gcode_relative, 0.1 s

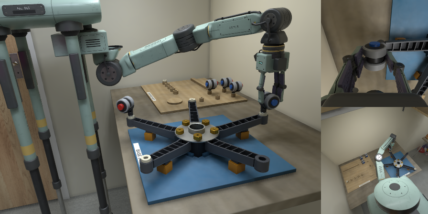R 724 -422 152, 3 0 -100, -100 4 -3, 49. Base. Camera 182 -1066 419, 23 91 -35, 96 -26 -6

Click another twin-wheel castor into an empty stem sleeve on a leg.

G91 G1 X-0.2 Y0.1 Z-0.7 A0.0 B0.0 C0.0 S39.6
